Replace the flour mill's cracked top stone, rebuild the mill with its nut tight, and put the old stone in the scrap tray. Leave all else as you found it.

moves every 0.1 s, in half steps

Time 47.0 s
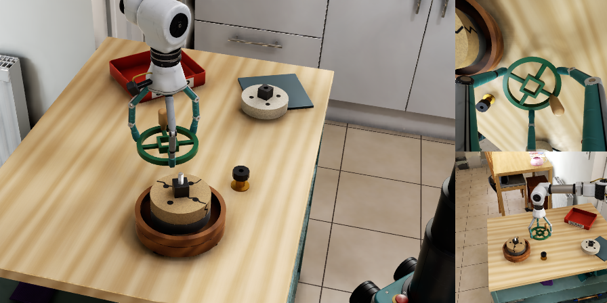C537 R476720541500600500479500598123t500435699i558535700m439537699e533630610

R502604514
R504566505
hold
hold
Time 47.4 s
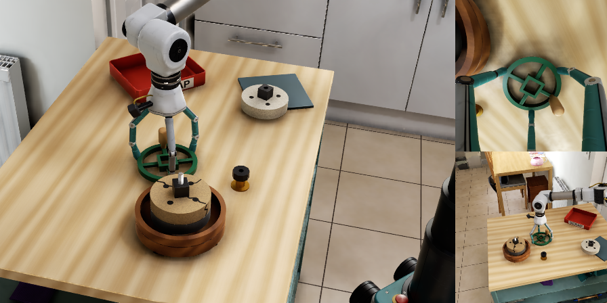C537 R476731542500600500479500598123t500435699i558535700m439537699e534635609

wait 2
Rt500521500i473484499m527482500
Rt500501500i500500501m500500501
R504496501t500499500i501500500m499500500
R506490499t500499500i501501500m499501500
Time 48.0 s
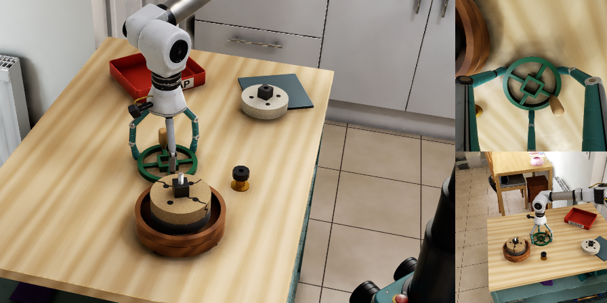C537 R476731542500600500479500598128t500433699i560536700m437538699e534635609

R506470499t500499500i501500500m499500500
R506444492t500498500i501501500m498501500
R512416467t500489500i507504500m493503500
R517398431t500490501i507503500m495502500
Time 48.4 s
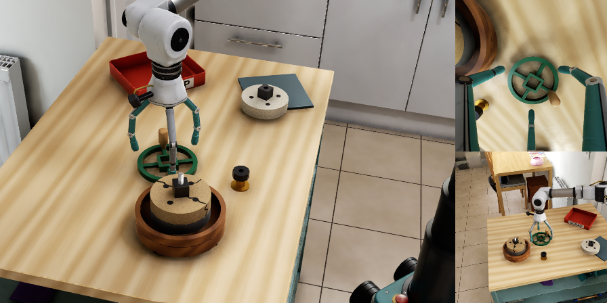C537 R476723540499600500479500598141t500425699i565539700m432540700e533633610

R524390399t500495501i503501500m498500500
R528390375m502498500
R532396363t500501500
R534402354
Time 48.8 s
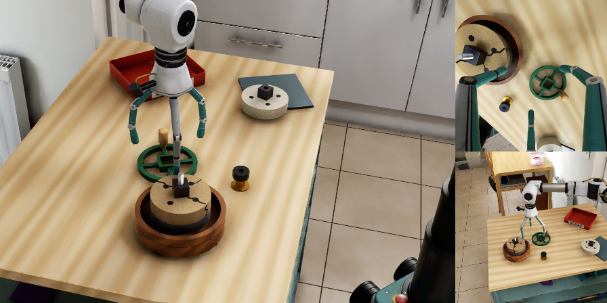C537 R480706522499600500479500598139t500426700i566539700m433539699e529628600

R537408342t500490498
R535420348
R534442364
R531458377t500474497
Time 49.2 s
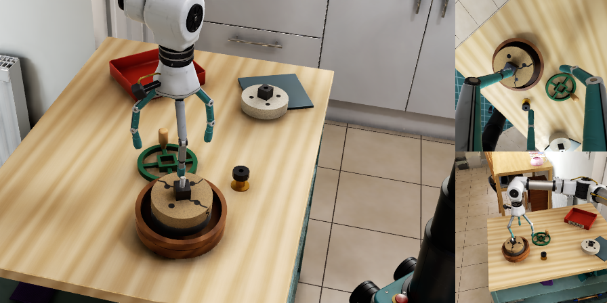C537 R483695503500600501480499598126t500447701i566539700m433539699e527624582

R525484414t500468496
Rt500478497
Rt500501500
Rt500507502
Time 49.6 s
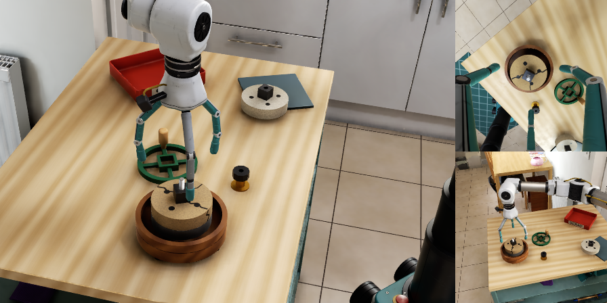C537 R486694493500600500479499598144t500419698i566539700m433539699e527623573

hold
hold
Rt500501500
hold
R507502490
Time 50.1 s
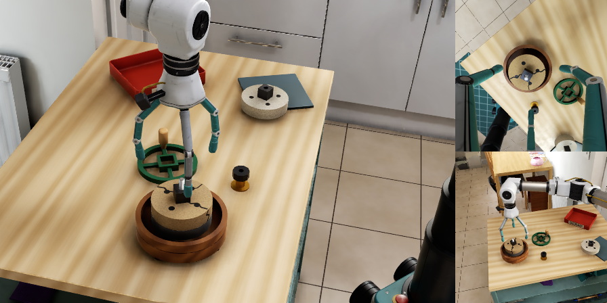C537 R485694494500600500479500598141t500423700i566539700m433539699e527623574

R508510476
R508526471
R508548476
R508570486
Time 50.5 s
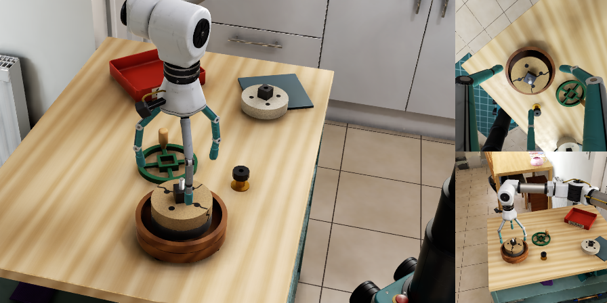C537 R486697491500600500479500598141t500423700i566539700m433539699e527624571

R504588495
R503590500
R504580501
R506558499
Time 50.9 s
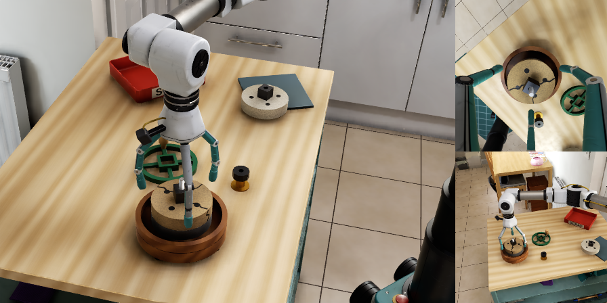C537 R486710490500600500479500598141t500423700i566539700m433539699e528630569

R506534499
hold
hold
R504502501
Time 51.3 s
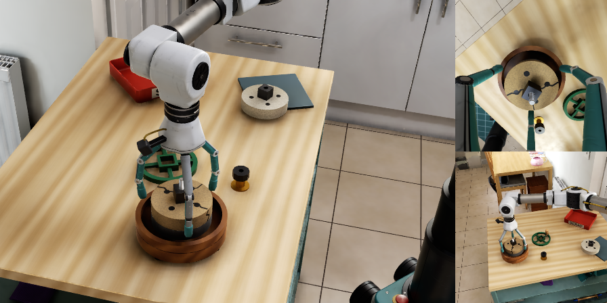C537 R486714490500600500479500598141t500423700i566539700m433539699e529632569

hold
hold
Rt500505500i497497500m505497500
Rt500511500i492494500m510494500
Rt500512500i491494500m511494500
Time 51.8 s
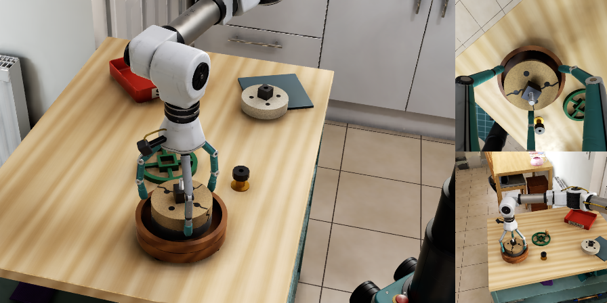C537 R486714490500600500479500598130t500429700i563536700m438536699e529632569

Rt500512500i491495500m511494500
Rt500512500i491495500m511494500
Rt500505500i490495500m500500501
Rt500507500i492496500m510494500
Rt500523499i473484498m531481498
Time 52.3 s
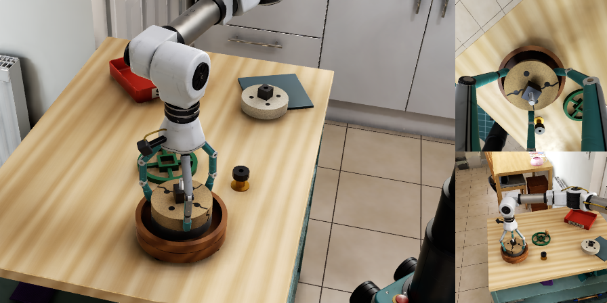C537 R486714490500600500479500598109t500440699i552530700m446532700e529632569

Rt500539495i455474492m550470491
Rt500543493i450471489m554468488
R504484501
R504456501t500541494m554467488
R504422501t500540494i450470489
